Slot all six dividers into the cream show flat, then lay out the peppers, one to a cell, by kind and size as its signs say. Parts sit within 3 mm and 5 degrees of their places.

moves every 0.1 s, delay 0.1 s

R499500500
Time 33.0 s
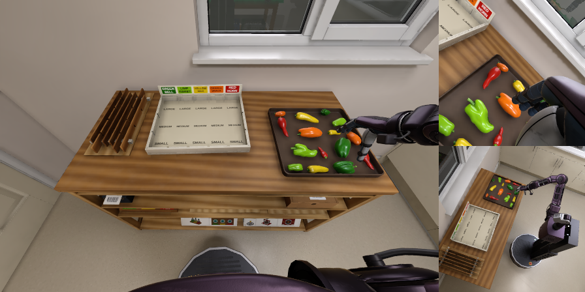C553 R589590323500600500494500600081t513490603i518589604m503590605r489590602l476588586e597501251 E497553

B501502502
B505507507
B510515514
B516523522
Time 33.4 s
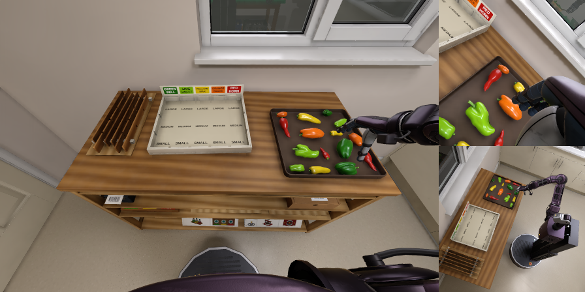C552 R589590323500600500494500600081t513490603i518589604m503590605r489590602l476588586e597501251 E497553

B520531530
B524538536
B527544541
B531550547
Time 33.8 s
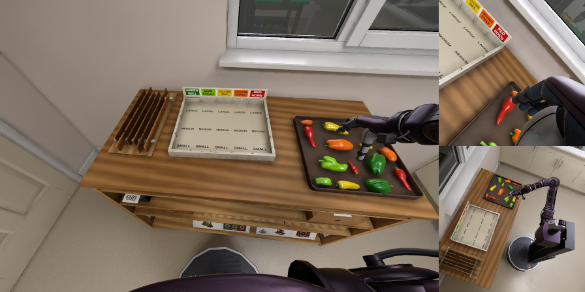C553 R589590323500600500494500600081t513490603i518589604m503590605r489590602l476588586e599501248 E497553

B534554551
B536557554
B537560556
B537562558
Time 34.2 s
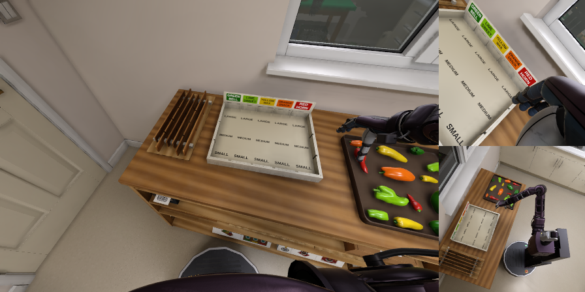C553 R589590323500600500494500600081t513490603i518589604m503590605r489590602l476588586e600501247 E497553

B538563559
B537562558
B536559556
B535558554
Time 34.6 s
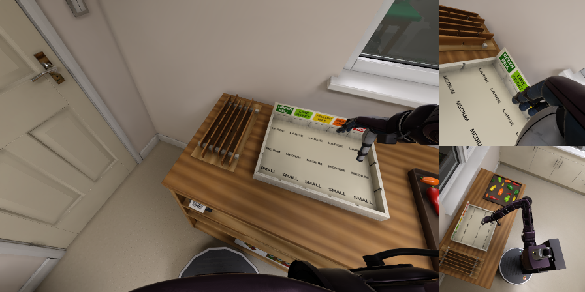C553 R589590323500600500494500600081t513490603i518589604m503590605r489590602l476588586e601501247 E497553

B533552549
B530548545
B527543541
B523536535
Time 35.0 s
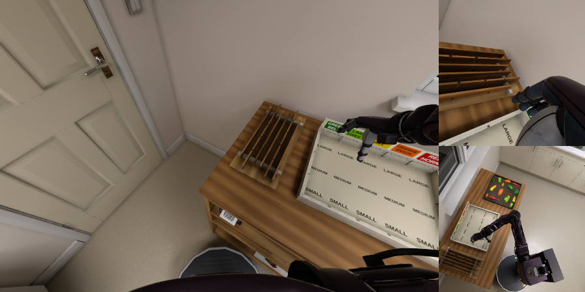C553 R589590323500600500494500600081t513490603i518589604m503590605r489590602l476588586e600501248 E497553

B519529528
B514521521
B509514513
hold
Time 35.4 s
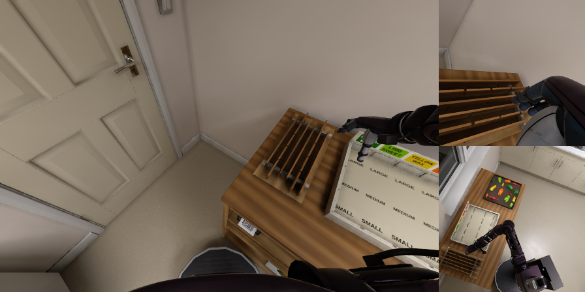C553 R590590323500600500494500600081t513490603i518589604m503590605r489590602l476588586e598501251 E497553

hold
hold
hold
hold
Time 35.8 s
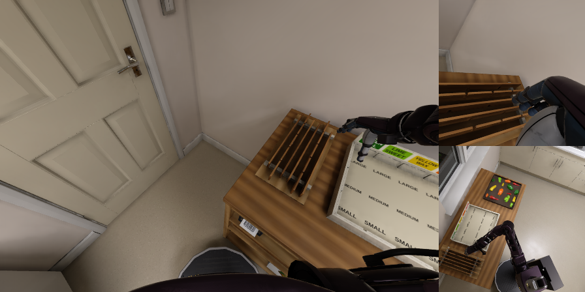C553 R589590323500600500494500600081t513490603i518589604m503590605r489590602l476588586e596501252 E497553

hold
hold
hold
hold
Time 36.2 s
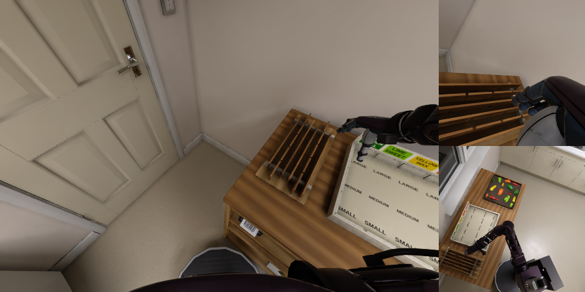C553 R589590323500600500494500600081t513490603i518589604m503590605r489590602l476588586e597501251 E497553

E493499
E470496
E438492
E409488
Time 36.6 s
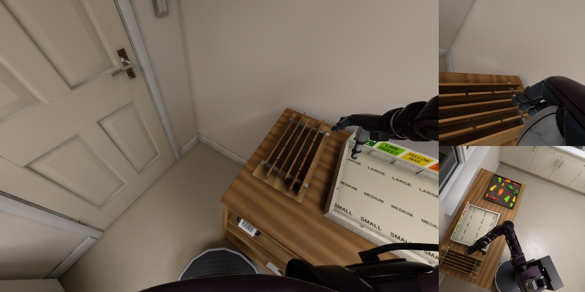C552 R584590328500600500488500599081t513490603i518589604m503590605r489590602l476588586e596501257 E493552

E397487
E405488
E434492
hold
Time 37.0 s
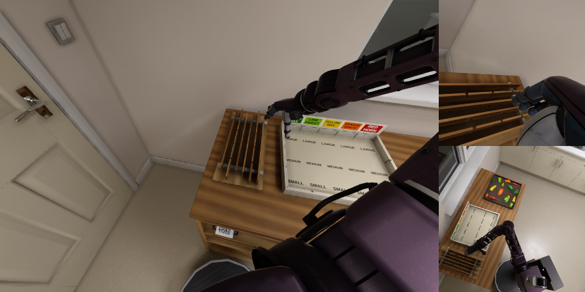C549 R540591353500600500451500587081t513490603i518589604m503590605r489590602l476588586e578502292 E470549

hold
hold
hold
hold
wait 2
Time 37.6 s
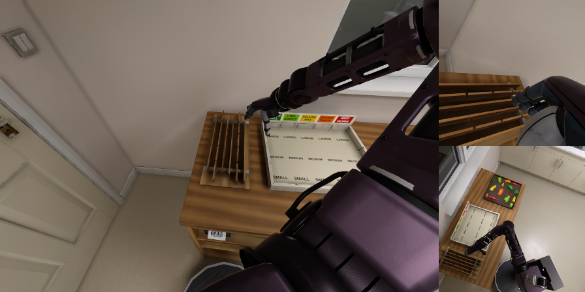C549 R530591355500600500444500583081t513490603i518589604m503590605r489590602l476588586e573502298 E466549

R499500500
R501500503501500500500
R503501508503500500500e514514500
R506503512504500500500e524525500
R508505517504501500500e527532502
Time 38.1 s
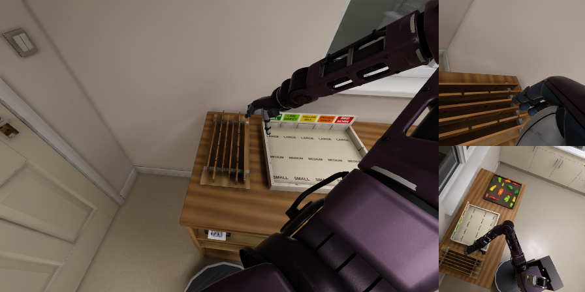C549 R531592358500600502444498583081t513490603i518589604m503590605r489590602l476588586e575504298 E466549

R509507520504501500500e527539504
R506510522505501500500e526547505
R503514524e524556507
R498517524503500500500e517562511
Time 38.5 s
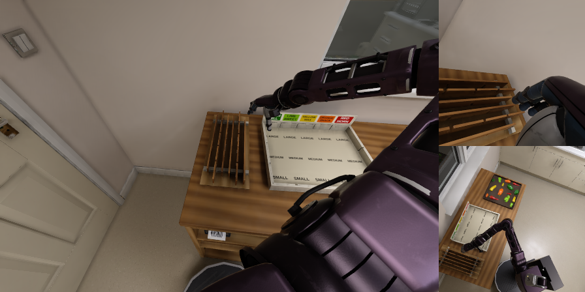C549 R534596368500600508445493583081t513490603i518589604m503590605r489590602l476588586e588525300 E466549

R492519523501499500500e509566514
R484521520500497499500e500565517
R476521517498495499500
R468520514497494499500
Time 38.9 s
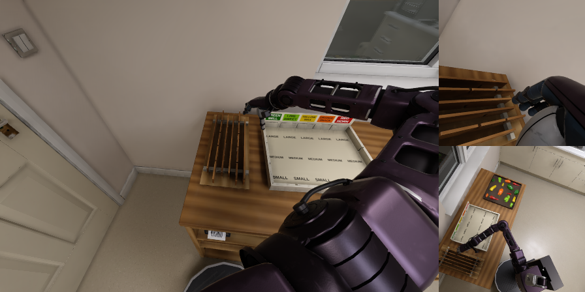C549 R530603376500600508442493581081t513490603i518589604m503590605r489590602l476588586e590545305 E466549

R463517511497493500500
R461514507497492500500e471542520
R462509504497491499500
R465505501497492499500
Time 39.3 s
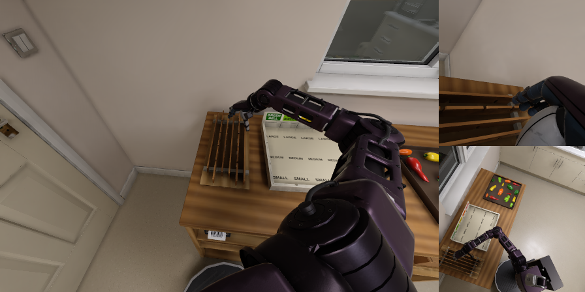C549 R516610380499600503434497575081t513490603i518589604m503590605r489590602l476588586e580567313 E466549

R471503500498493500500
R480502499499495500500
R489500499
R497499499500499500500
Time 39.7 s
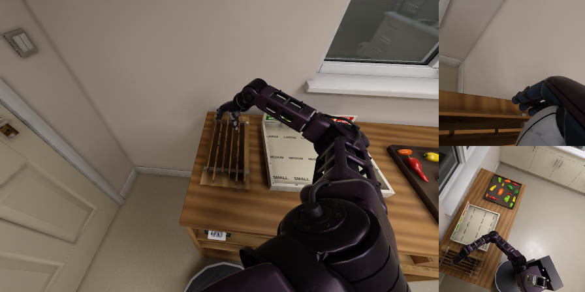C549 R506612380500600500428500569081t513490603i518589604m503590605r489590602l476588586e571574318 E466549

R500499499
hold
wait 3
R499499498
hold
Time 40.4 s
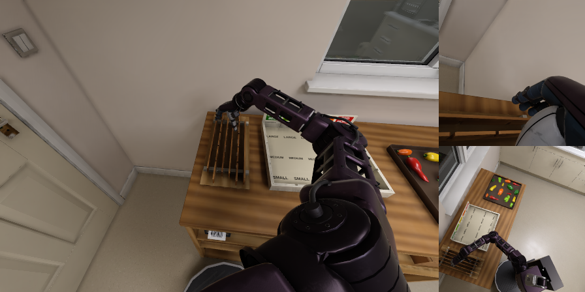C549 R505612380500600500427500569081t513490603i518589604m503590605r489590602l476588586e570575319 E466549

hold
hold
R499500499e499505500
R499506499e499510500
R499514499e500516500
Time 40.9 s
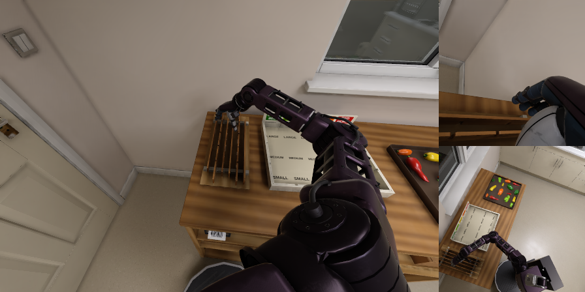C549 R505611380500600500427500569081t513490603i518589604m503590605r489590602l476588586e570575319 E466549

R500520499e500520500
R500518499e500519500
R500511499e500512500
hold
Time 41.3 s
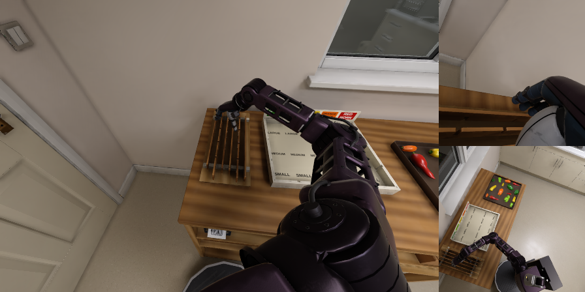C549 R505611380500600500427500569081t513490603i518589604m503590605r489590602l476588586e570575318 E466549

R499499498
hold
hold
R499501500t500501500i500499500m500499500r500499500l500499500
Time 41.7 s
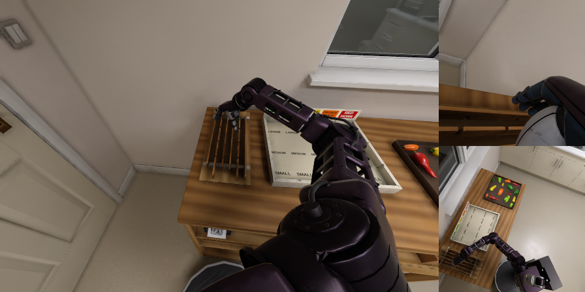C549 R505611380500600500427500569081t513490603i518589604m503590605r489590602l476588586e570575318 E466549

R498503501500497500500t500512501i500488501m500488500r500488500l500491504
R497506502500493500500t500511501i500486501
R496509503500490500500t500514500i500487500m500488500r500489500l500493504
R495510504500488500500t500512500i500489500m500488500r500489500l501486503
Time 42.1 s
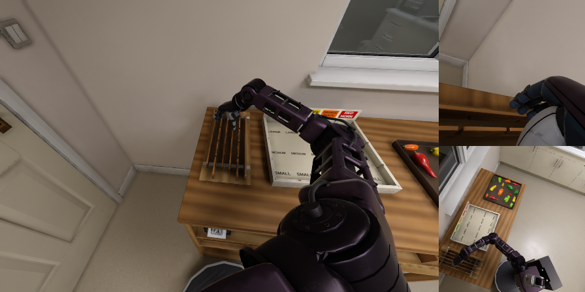C549 R505612380500600500424500565068t513499604i518579605m503580605r490580602l476581589e569576319 E466549

R495510504500488500500t500513500i500488500m500488500r500488500l501482502
R495510504500488500500t500514500i500488500m500488500r500488500
R496510504500488500500t500512500i500488500m500488500r500488500l500489500
R495510504500488500500t500510500i500488500m500488500r500488500l500490500
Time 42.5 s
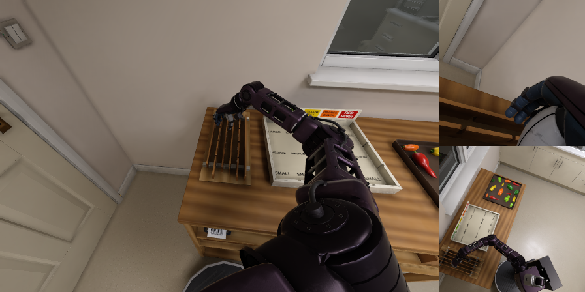C549 R503617382500600500414500552039t513513604i518564605m503566605r490567602l477563592e565579320 E466549

R495510504501488500500t500509500i500495500m500489500r500488500l500495500
R495511504501488500500t500503500i500494500m500494500r500494500l500496500
R495511504500488499500t500503500m500496500r500496500
R496510504500488499500t500500499i500499500m500499500
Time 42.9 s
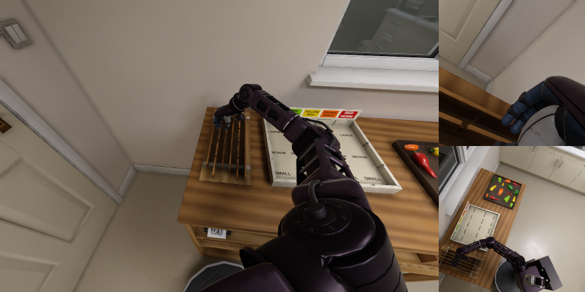C549 R501621384500600500407500536017t513524605i518554606m503553606r489553602l477555592e559581322 E466549

R496510505500488500500t501507498i500497499m500497499
R496510504500488500500t500503500i500499500m500499500
R496509504500490500500t500506499i500496499m500498499
R496507503501491500500t501511497i500493498m500497499
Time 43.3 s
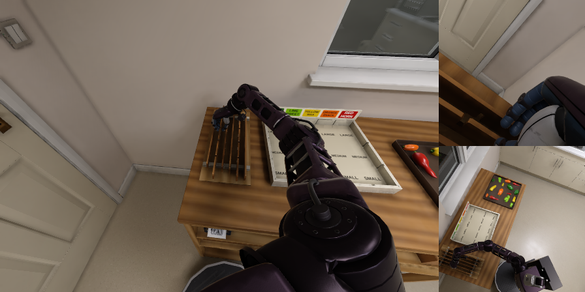C549 R500626387500600499402500520010t513528603i518551605m503551605r490552602l477554592e551582325 E466549

R498504501t500499501i500501500m500501500
R499501499500498499500
Rt499493502
hold
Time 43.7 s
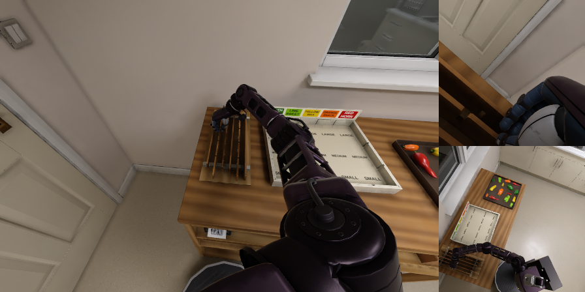C549 R499628388500600500401500511007t513531604i518549605m503551605r490552602l477554592e547582326 E466549

hold
R500504499
R500510498
R499514498
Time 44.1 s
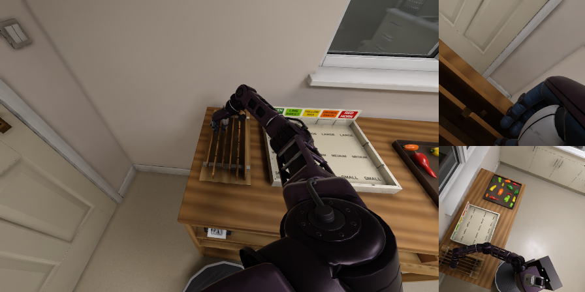C549 R499629388501600499401501511011t513527604i518551605m503552605r490552602l477554592e546582327 E466549

R499513498
R500507499
R500502499
hold
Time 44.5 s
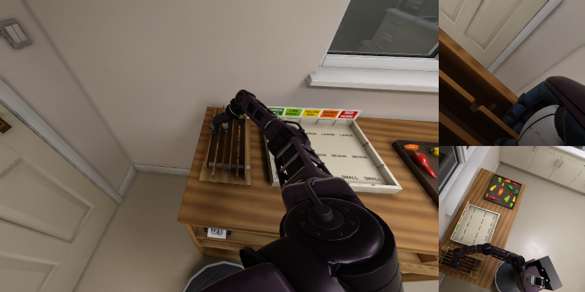C549 R499634388500600499401501512011t513527604i518551605m503551605r490552602l477554592e545584326 E466549

hold
Rt501511498i500493498r500496500
Ri500491497m500496500
Rt501510498i500492497
Rt502512497i500492497m500496500
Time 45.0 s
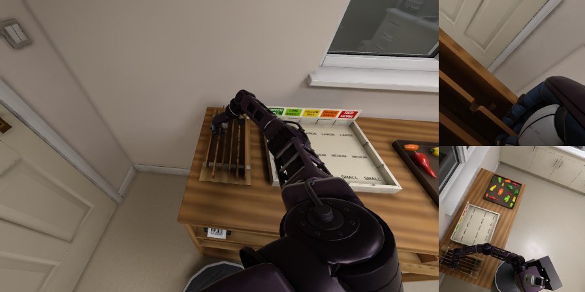C549 R499634388500600499401501512004t513533604i518548604m503550605r489549603l477554592e545584326 E466549

Rt502513496m500496500r500499499
Ri499492497m500495500
Ri499491496
Rm500494498r500499499
